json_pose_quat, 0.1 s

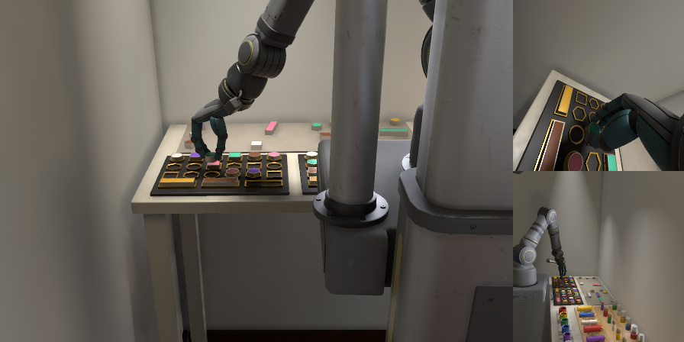R 277 381 52, 0 0 -100, 45 89 0, 17, tips 13 25 105, 18 54 106, 3 54 106. Base. Camera -618 224 430, 91 7 -42, 7 -100 -2
{"arm": {"position": [0.277, 0.381, 0.052], "rotation": [0.002, 0.233, 0.973, 0.002], "gripper": 0.017, "thumb": [0.013, 0.025, 0.105], "index": [0.018, 0.054, 0.106], "middle": [0.003, 0.054, 0.106]}, "base": [0.000, 0.000, 0.000]}

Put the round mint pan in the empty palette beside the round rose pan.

{"arm": {"position": [0.266, 0.382, 0.043], "rotation": [0.002, 0.236, 0.972, 0.001], "gripper": 0.002, "thumb": [0.014, 0.036, 0.101], "index": [0.017, 0.046, 0.103], "middle": [0.003, 0.050, 0.104]}}
